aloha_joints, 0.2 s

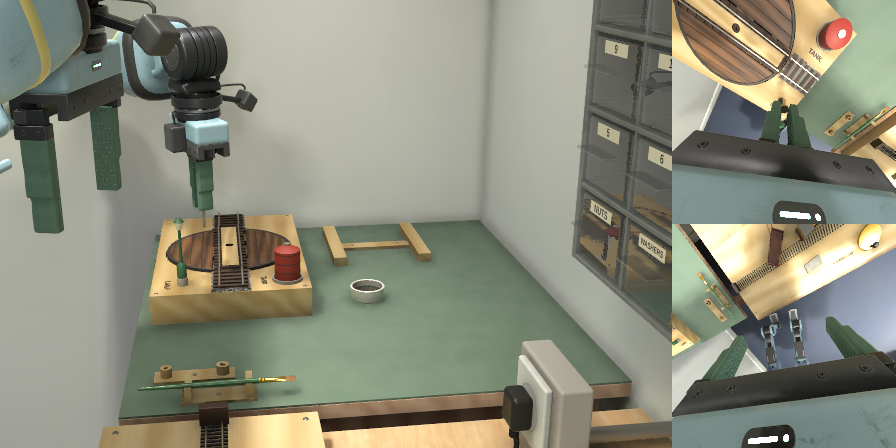R joints 135 25 -67 102 -69 115 -95, 421 -95 1119, 0 0 -100, 0 -100 0, 110. L joints 144 84 -100 126 100 -100 -101, 375 402 967, 0 1 -100, 60 -80 -1, 11. Torso joints 365. Base. Camera 721 -743 1316, -13 94 -31, 99 13 0
[2.518, 1.470, -1.747, 2.194, 1.741, -1.749, -1.762, 0.10, 2.355, 0.431, -1.162, 1.789, -1.196, 2.004, -1.650, 1.00, 0.365, 0.000, 0.000, 0.000]

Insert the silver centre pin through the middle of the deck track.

[2.494, 1.557, -1.718, 2.097, 1.686, -1.792, -2.078, 0.08, 2.355, 0.431, -1.162, 1.788, -1.196, 2.004, -1.650, 1.00, 0.365, 0.000, 0.000, 0.000]
